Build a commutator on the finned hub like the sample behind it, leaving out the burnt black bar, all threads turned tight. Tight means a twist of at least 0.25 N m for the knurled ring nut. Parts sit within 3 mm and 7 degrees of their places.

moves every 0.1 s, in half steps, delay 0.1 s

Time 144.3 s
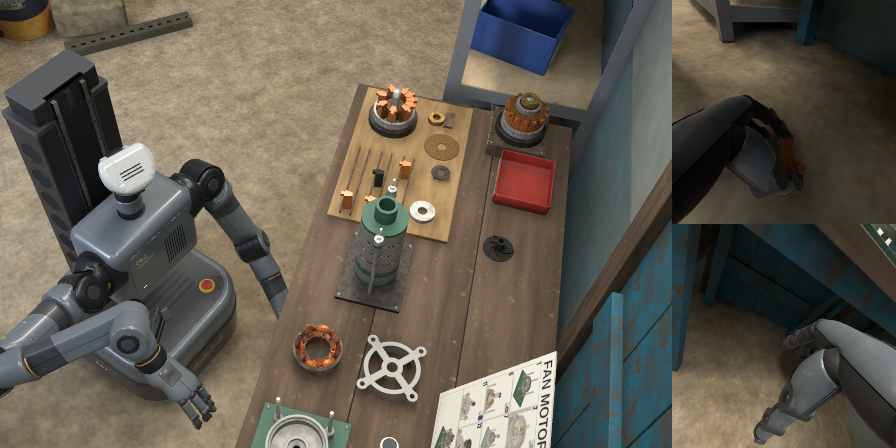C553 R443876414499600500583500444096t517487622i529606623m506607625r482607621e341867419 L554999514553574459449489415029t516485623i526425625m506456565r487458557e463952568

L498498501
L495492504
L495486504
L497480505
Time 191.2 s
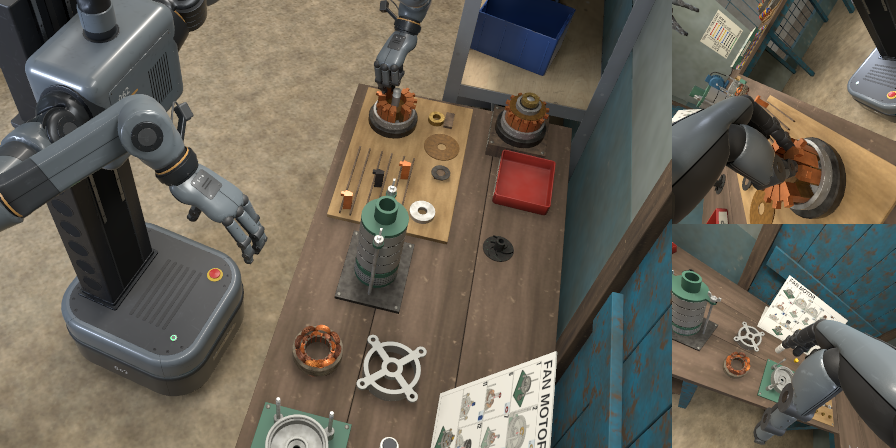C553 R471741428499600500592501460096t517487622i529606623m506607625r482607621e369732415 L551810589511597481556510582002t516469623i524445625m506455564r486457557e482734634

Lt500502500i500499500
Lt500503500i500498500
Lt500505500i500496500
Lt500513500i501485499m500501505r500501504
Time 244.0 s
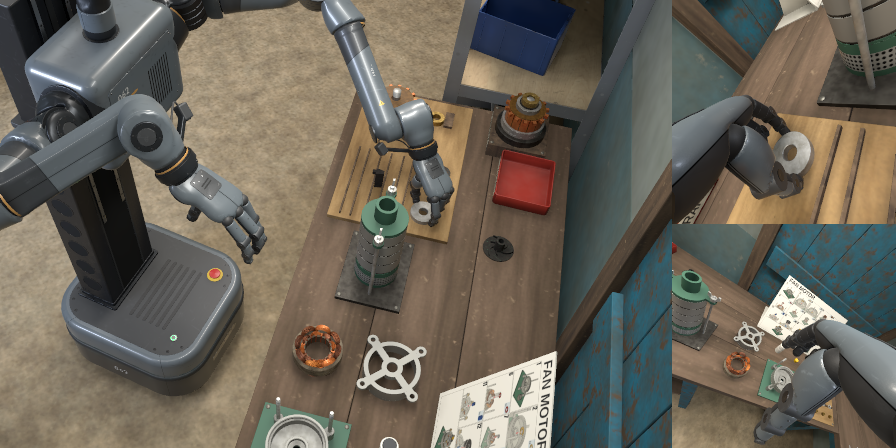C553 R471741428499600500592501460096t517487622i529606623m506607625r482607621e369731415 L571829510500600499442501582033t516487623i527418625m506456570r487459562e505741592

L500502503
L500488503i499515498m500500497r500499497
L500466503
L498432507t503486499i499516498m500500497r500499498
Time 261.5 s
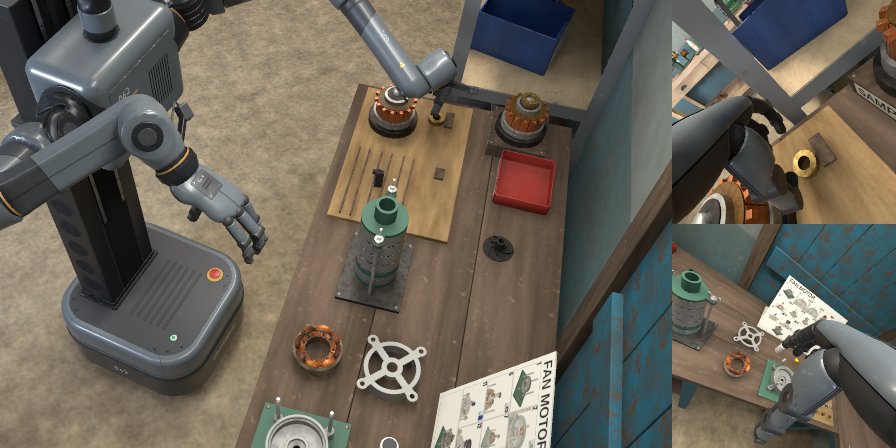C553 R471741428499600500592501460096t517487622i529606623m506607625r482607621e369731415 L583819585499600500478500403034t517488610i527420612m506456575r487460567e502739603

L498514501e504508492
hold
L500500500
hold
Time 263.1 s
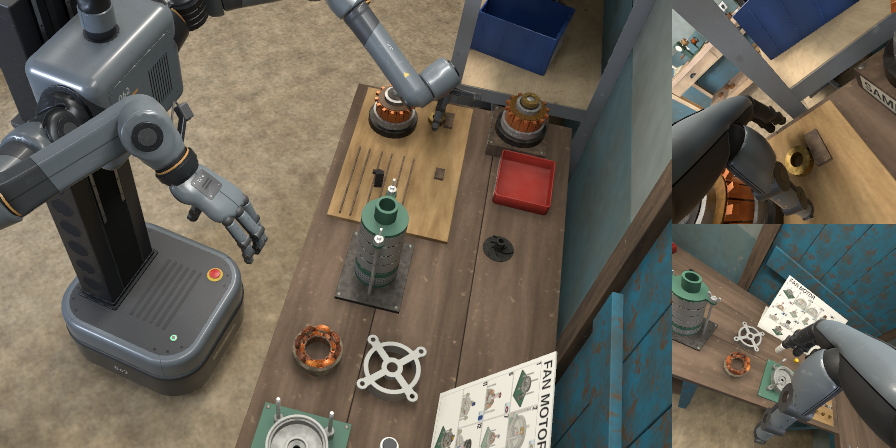C553 R471741428499600500592501460096t517487622i529606623m506607625r482607621e369731415 L583823585500600500483500401096t516513622i529395624m506394624r487460567e503741600

Lt500497501i500504501m500505500
Lt500491502i499509501m500510500
Lt500489502i499512501m500513501
Lt500490501i499510500m500513501
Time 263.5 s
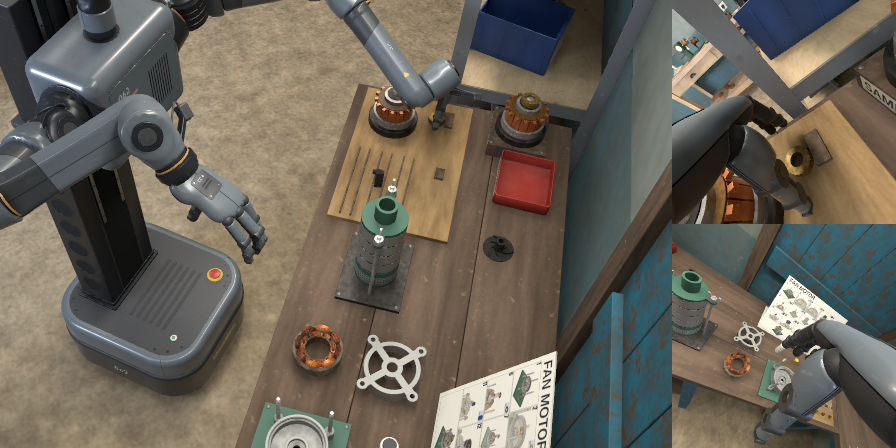C553 R471741428499600500592501460096t517487622i529606623m506607625r482607621e369731415 L583823585500600500483500401090t517508623i528402626m506400624r487460567e503741600

Lt500489500i499508499m500512500
Lt500490500i499509500m500511500
Lt500490500i499510500m500505500
Lt500492500i500504500m500505500
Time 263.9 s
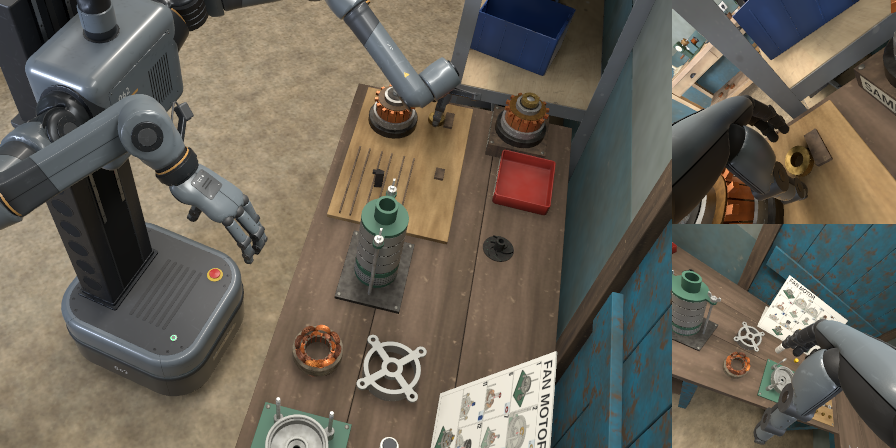C553 R471741428499600500592501460096t517487622i529606623m506607625r482607621e369731415 L583823585500600500483500401064t517495624i527414625m506415625r487460567e503741600

Lt500498500i500504500
Lt500498500
Lt500500499i500501500
Lt500502500m500501500
Lt500501500
Lt500496500i500503499m500503499r500500499
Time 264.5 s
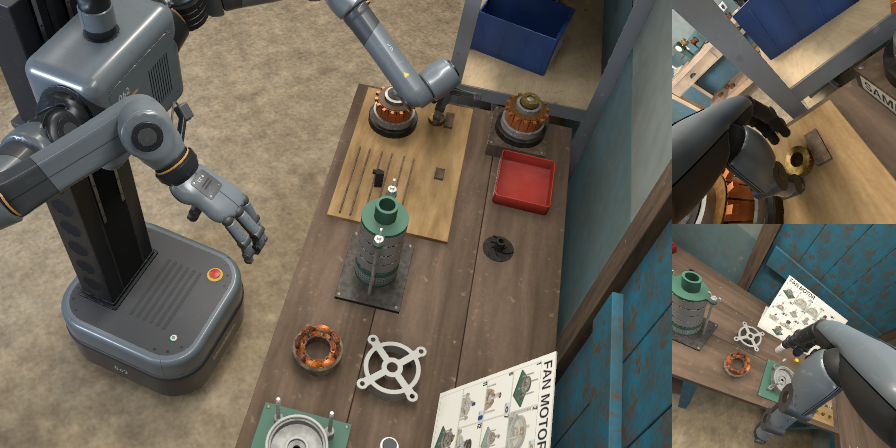C553 R471741428499600500592501460096t517487622i529606623m506607625r482607621e369731415 L583823585500600500483500401056t517490624i527418625m506418625r487460567e503741600

Lt500497500i500501500m500501500r500499500
Lt500496500i500502500m500502500r500500499
Lt500499500i500499500m500499500r500500501
Li500499500m500499500
Lt500501500
L500504500t500501500
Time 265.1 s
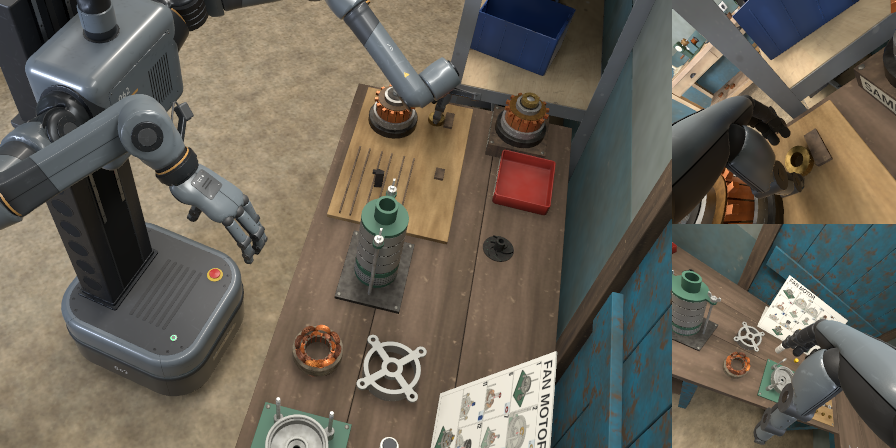C553 R471741428499600500592501460096t517487622i529606623m506607625r482607621e369731415 L583823585500600500483500401051t517487624i527419625m506419624r487460567e503741600

L500520500
L500534500
L502534499
L502524499
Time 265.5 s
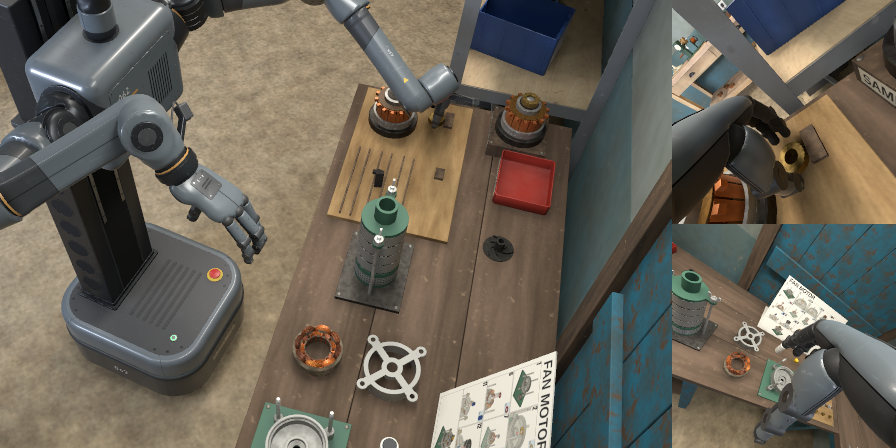C553 R471741428499600500592501460096t517487622i529606623m506607625r482607621e369731415 L583828585500600500483500401052t517488624i527419625m506419625r487460567e503743600

L500510500
L498506501
hold
hold
Lt500496500i500504500m500504500
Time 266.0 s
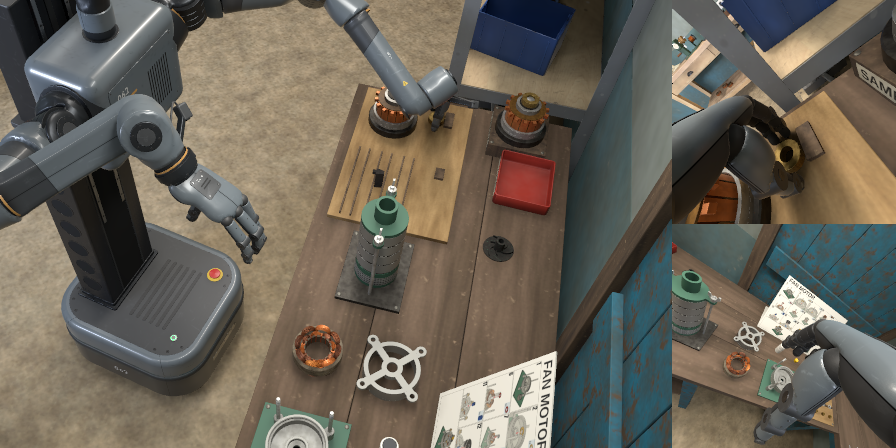C553 R471741428499600500592500460096t517487622i529606623m506607625r482607621e369731415 L583829585500600500483500401053t517488624i527419625m506419625r487460567e504745599

Lt500490500i499509500m500509500
Lt500488500i499512500m500512500
Lt500488500i499511500m500510500
Lt501490500i500501500m500505500
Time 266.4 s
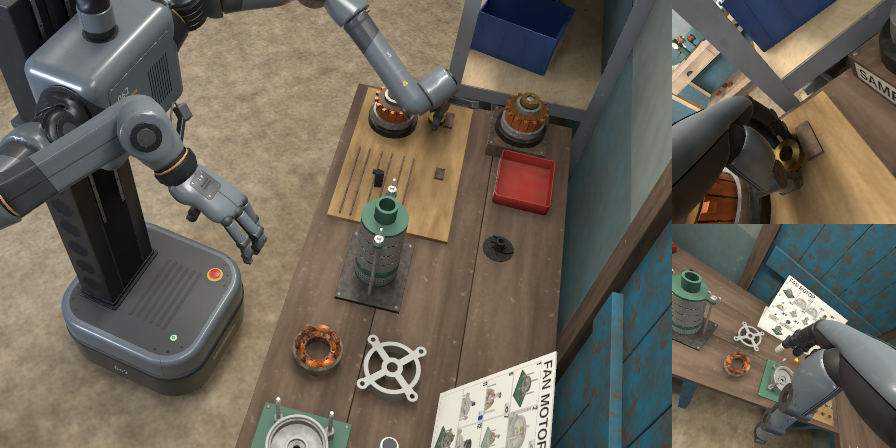C553 R471741428499600500592500460096t517487622i529606623m506607625r482607621e369731415 L583829585500600500483500401041t516484624i526426625m506427625r487460567e504745599

Lt501497499i500501499m500500499r500500499
Lt501492498i500504498m500502498r500500497
Lt502487497i499508498m500505498
Lt502486498r500500497
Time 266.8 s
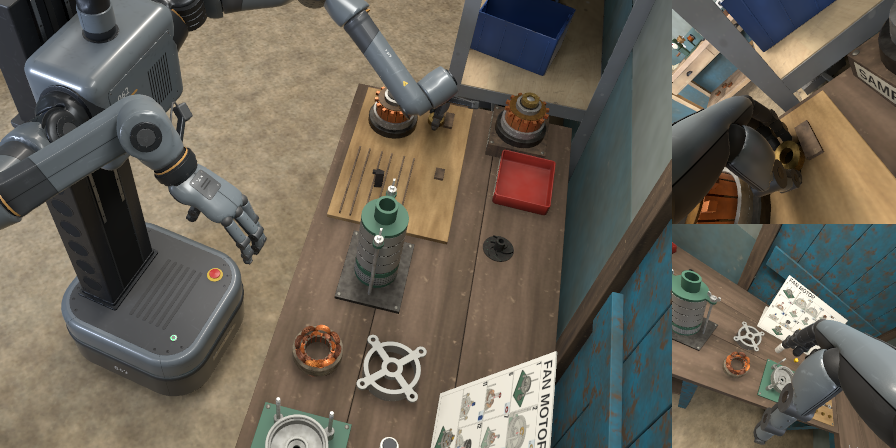C553 R471741428499600500592500460096t517487622i529606623m506607625r482607621e369731415 L583829584500600500483500402035t516482623i526430624m506431624r487460566e504745599

Lt502485497i499507499m500506499r500500497
Lr500500497
Lt501485497i499507499r500500497
Li499508499r500500497
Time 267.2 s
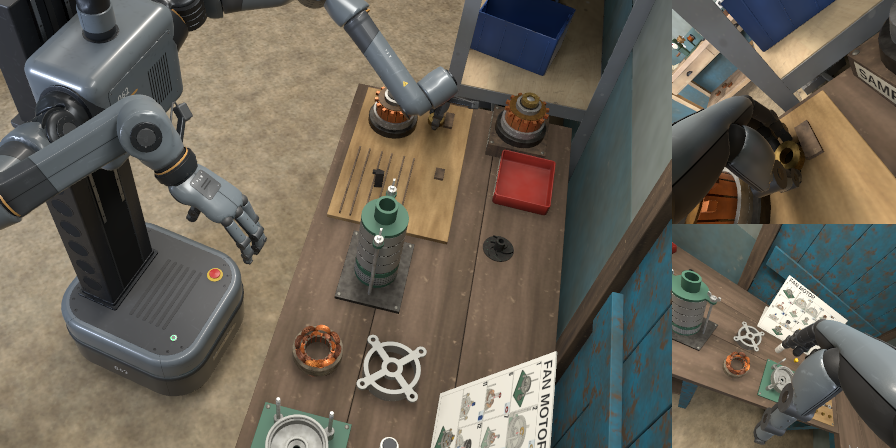C553 R471741428499600500592500460096t517487622i529606623m506607625r482607621e369731415 L583829584500600500483500402033t516481623i526431624m506432624r487460562e504745599

L500500503
L500486503r500499497
L500464503
L498434501500494500500
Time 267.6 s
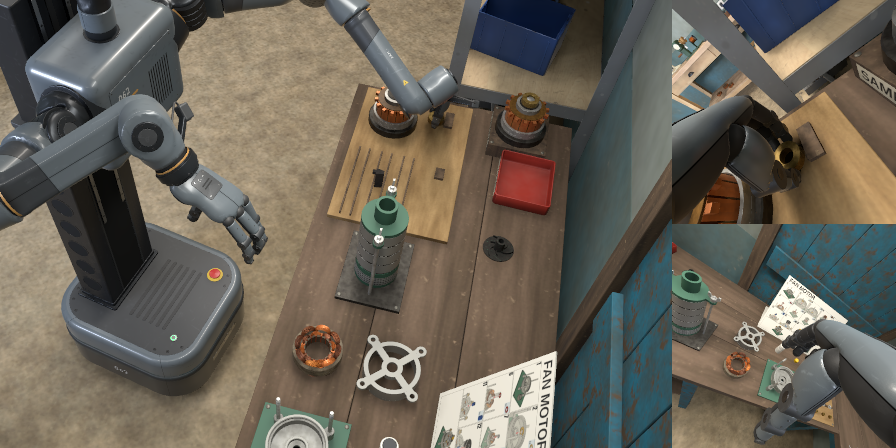C553 R471741428499600500592501460096t517487622i529606623m506607625r482607621e369731415 L583829585500600500483500401033t516481623i526431625m506432624r487460559e503744599

L492416499500488500500t502485498m500506498r500499499e492458509
L483404498500482500500e489450509
L470406498500478500500
L455422498500474500500
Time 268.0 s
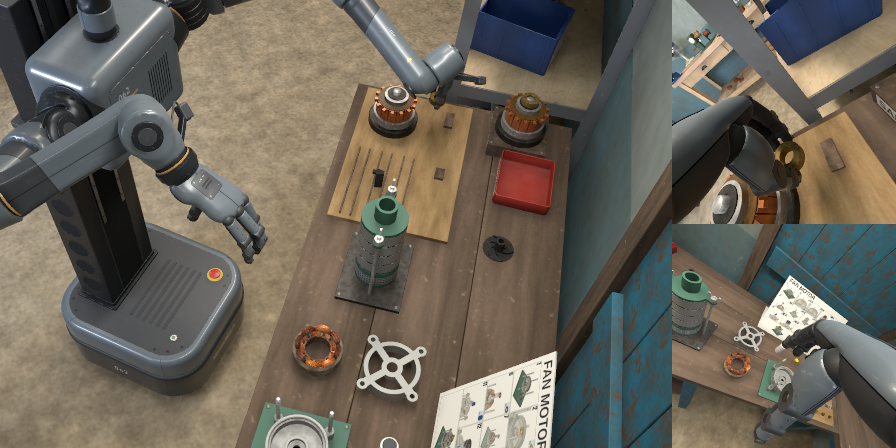C553 R471741428499600500592501460096t517487622i529606623m506607625r482607621e369731415 L580809585500600500493500400033t516480624i526431625m506432624r487458557e502736602

L448446499500474503500
L452470498500480503500
L460488498500486500500
L465498498500492500500
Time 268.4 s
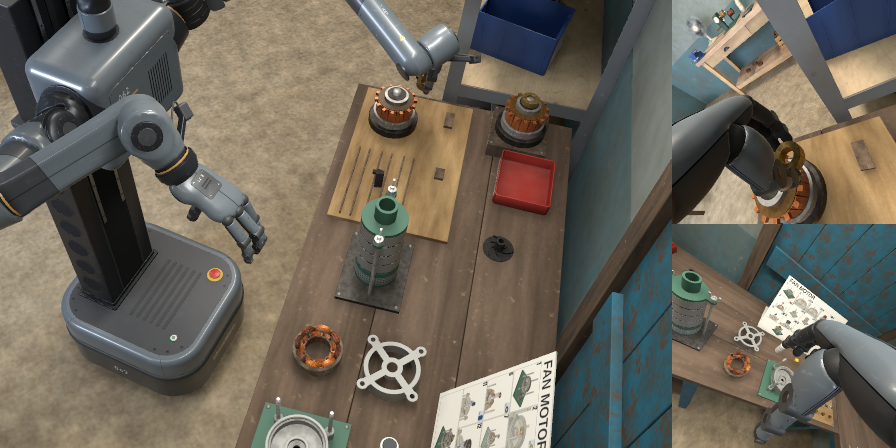C553 R471741428499600500592501460096t517487622i529606623m506607625r482607621e369731415 L570799585500600500509500400033t516480624i526431625m506432624r487458557e498729607

L462500497500494503500
L448502499500492503500
L440506499500492500500
L450512499500494500500
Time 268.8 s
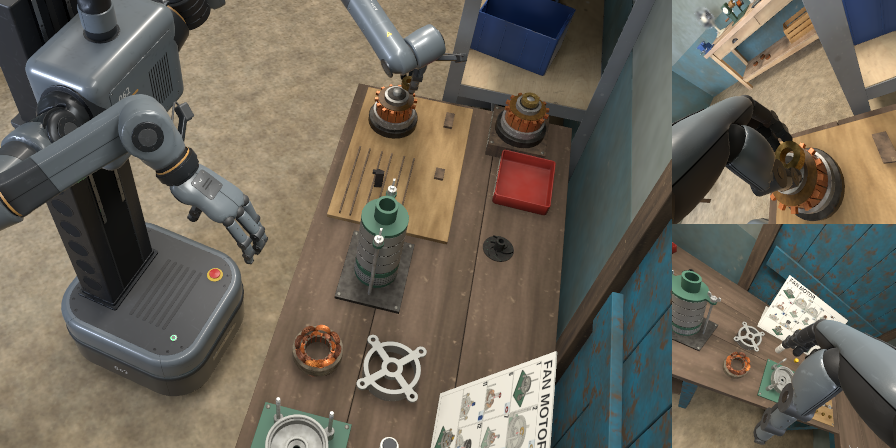C553 R471741428499600500592501460096t517487622i529606623m506607625r482607621e369731415 L560800584500600500515500401033t516480624i526431625m506432624r487458557e496727612

L469514499e493496511
L486510498e497494503
hold
hold
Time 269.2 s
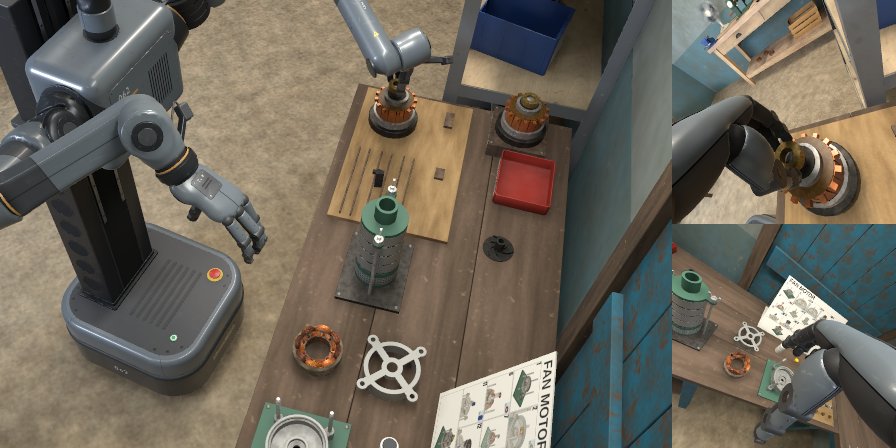C553 R471741428499600500592501460096t517487622i529606623m506607625r482607621e369731415 L555802584500600500517500401033t516480624i526431625m506432624r487458557e493726616

hold
L502500499
L505502496
L505506496
L502510499
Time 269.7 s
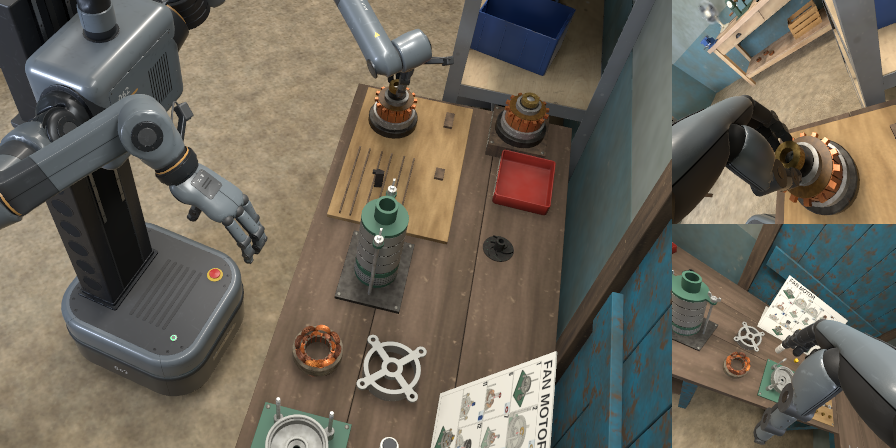C553 R471741428499600500592501460096t517487622i529606623m506607625r482607621e369731416 L555802584500600500517500401033t516480624i526431625m506432624r487458557e494727615

L498510501t500485497r500499499
L498508501
L500506500
hold
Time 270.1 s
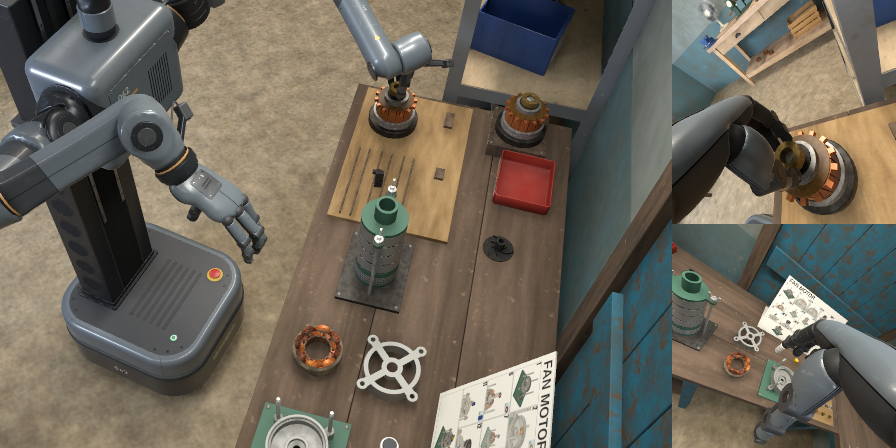C553 R471741428499600500592500460096t517487622i529606623m506607625r482607621e369731416 L555804584500600500517500401033t516480624i526430625m506432624r486457557e494727615

hold
hold
L499500498500512500500
L497500497500528500500
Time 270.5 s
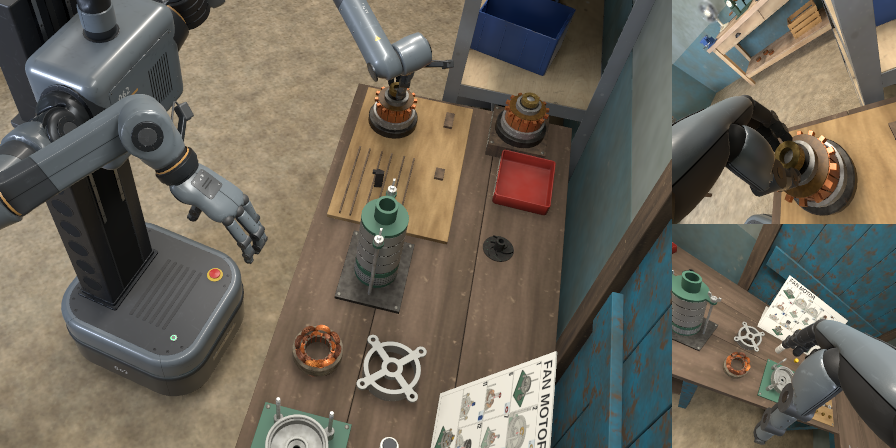C553 R471741428499600500592501460096t517487622i529606623m506607625r482607621e369731416 L555804584500600500516500401033t515480623i526430625m506431624r486457556e494727615

L497500497500552500500
L499500498498572501500
L497500500498590501500
L497500500498604501500e441496570
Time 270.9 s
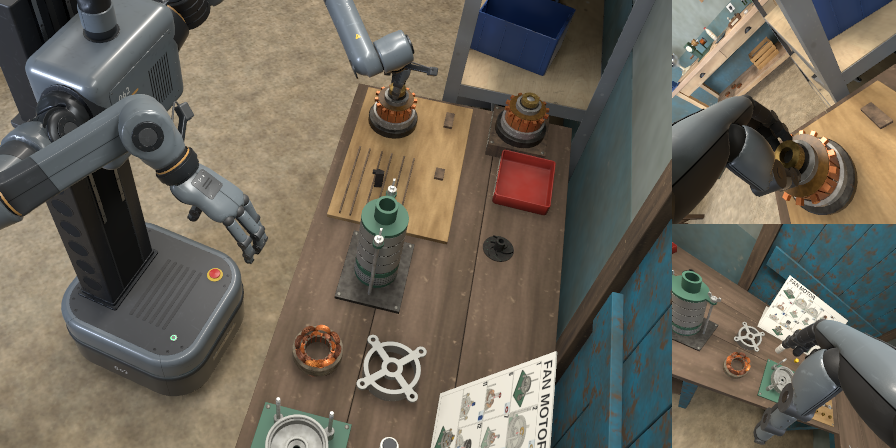C553 R471741428499600500592501460096t517487622i529606623m506607625r482607621e369731415 L556804584499600500473500404033t516480623i526430625m506431624r486457556e490727621

L497500500497610500500
L497500500497610500500
L497500500500608500500
L497500500500608500500
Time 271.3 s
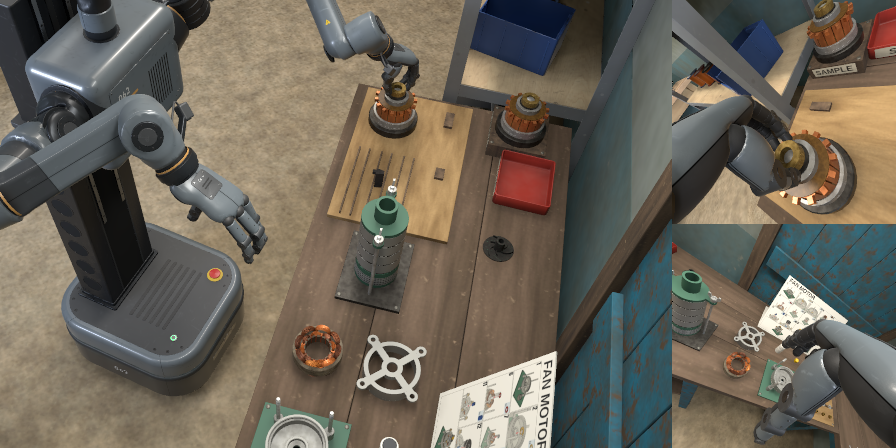C553 R471741428499600500592501460096t517487622i529606623m506607625r482607621e369731415 L556804584500600500412500453033t516480623i526430625m506431624r486457556e477728636

L497500500498604501500
L497500500497598500500
L497500500497588500500t502487498i499510498
L498500501498576501500
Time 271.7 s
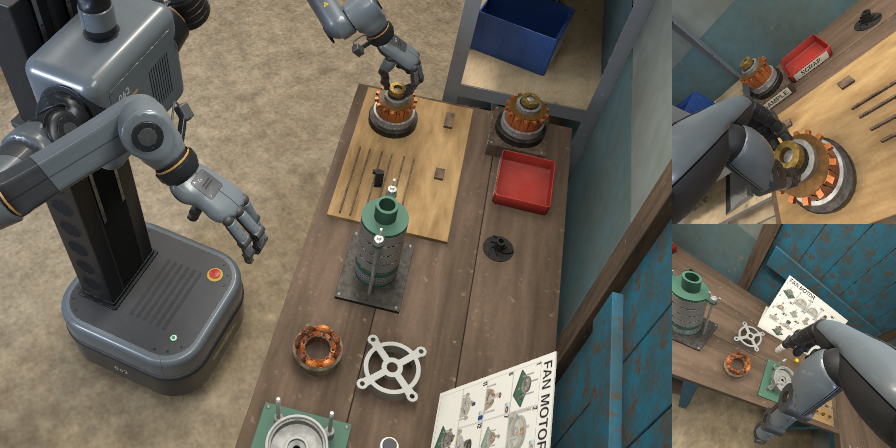C553 R471741428499600500592501460096t517487622i529606623m506607625r482607621e369731415 L556804584500600500403500525033t516479623i526430625m506431624r486457556e465729645

L498500501500570500500
L498500501500568500500
L498500501498566501500
L498500501500566503500
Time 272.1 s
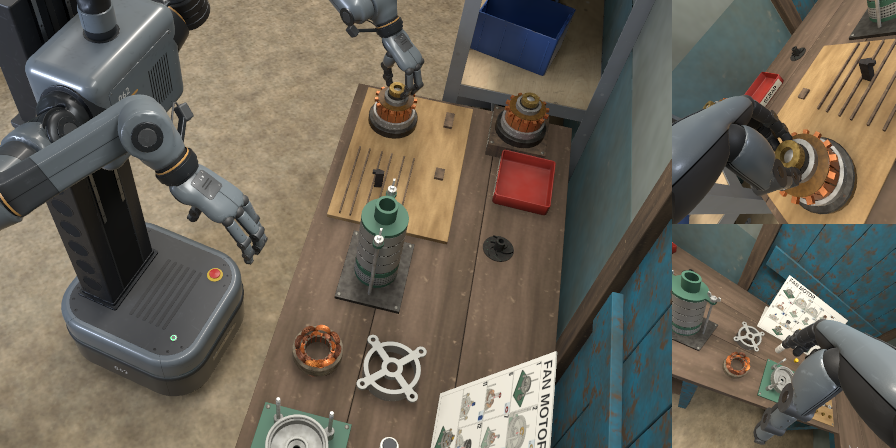C553 R471741428499600500592501460096t517487622i529606623m506607625r482607621e369731415 L556804584501600500429500570033t517480624i526430625m506431624r486457556e465729645

L498500501501572502500
L498500501501584502500
L497500500500592500500
L497500500500600500500e572508442
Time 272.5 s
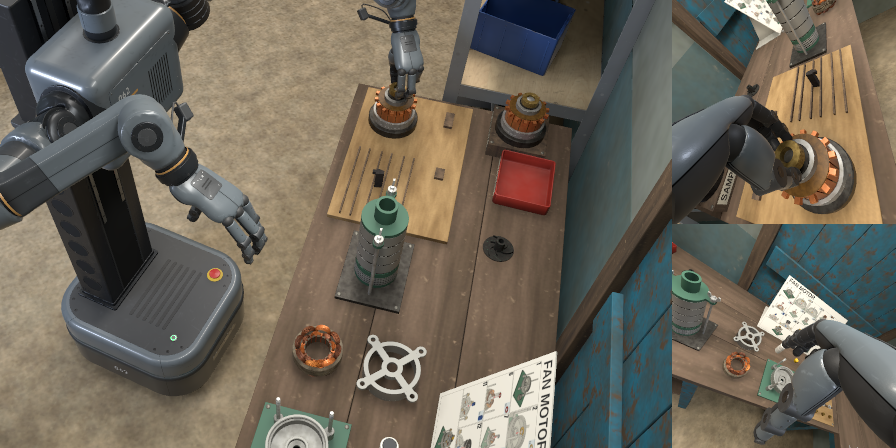C553 R471741428499600500592501460096t517487622i529606623m506607625r482607621e369731415 L556804583500600500478500598033t517480624i526430625m506431624r486457556e473728639

L498500501500604500500
L500500500501598502500
L500500500501586502500
L498500501500564500500e540510450
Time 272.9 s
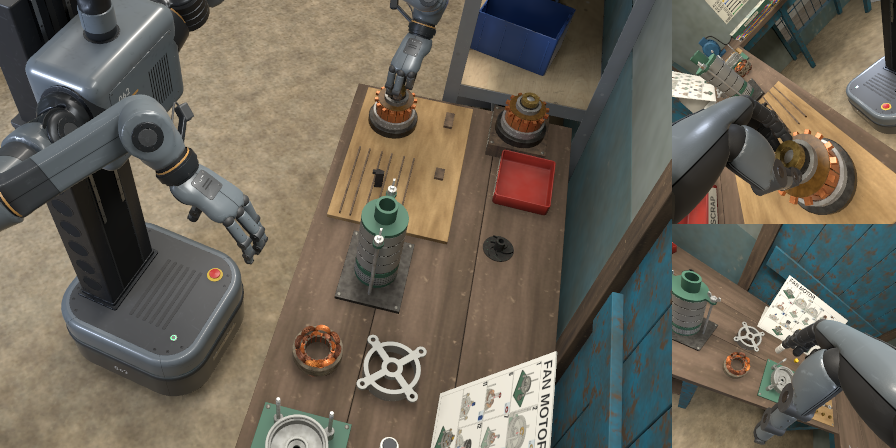C553 R471741428499600500592501460096t517487622i529606623m506607625r482607621e369731415 L556804583500600499549501587033t517480624i526430625m506432624r486457556e488731626

L498500501502542499500t499486497
L500500500502522499500
hold
hold
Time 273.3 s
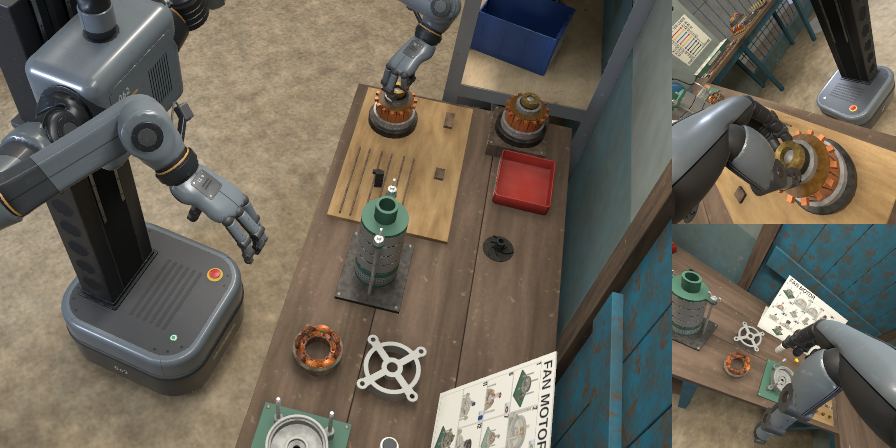C553 R471741428499600500592501460096t517487622i529606623m506607625r482607621e369731415 L555804583500600499571500571033t516480624i526430625m506432624r486457556e494733618

hold
hold
L501504502500492500500t501489498i500507498m500504499
L500508503500480500500t500496500i500502500m500501500
L500508503502458499500t500501500i500499500m500499500
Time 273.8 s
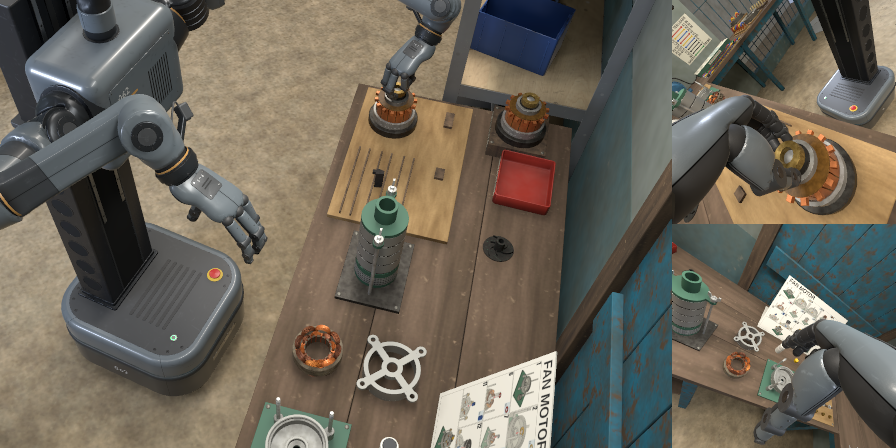C553 R471741428499600500592501460096t517487622i529606623m506607625r482607621e369731415 L555805583500600499569501572033t516480624i526430625m506431624r486457556e494733619

L500506503503434500500t500501500i500498500m500499500
L501504504500412500500t501502500i500498500m500498500
L500500503499398498500t501502500i500498500m500498500
L498500504499394498500t501505500i501493500m500493500r500501502e423478564
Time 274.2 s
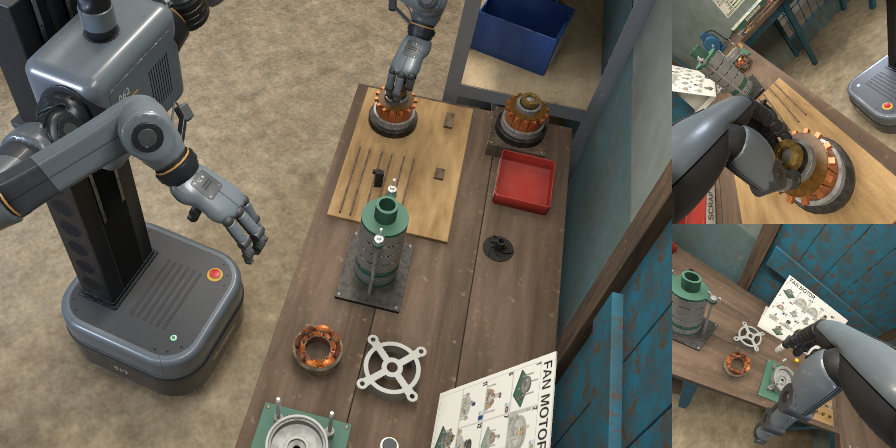C553 R471741428499600500592501460096t517487622i529606623m506607625r482607621e369731415 L556806583500600501531499595037t515482624i526428625m506429625r486457556e486731628

L500500503499396498500i501491500m500491500r500501505
L500500500499410498500t501502500i501493499m500492499r500503507
L499498498499424498500i500498500m500497500r500502507
L499498498499430498500i500501500r500501505
